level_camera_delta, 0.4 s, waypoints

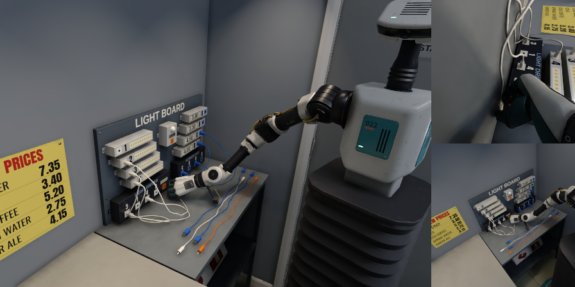R -149 691 1090, -59 55 59, -72 -3 -69, 12, tips 13 28 124, 15 66 126, 6 44 74, -10 41 66, -21 39 60. Base. Camera 701, 2 38 93, 100 -6 0

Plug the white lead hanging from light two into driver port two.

R500501501500500500494t502505500i501495500m500500500l500500500 B500500500
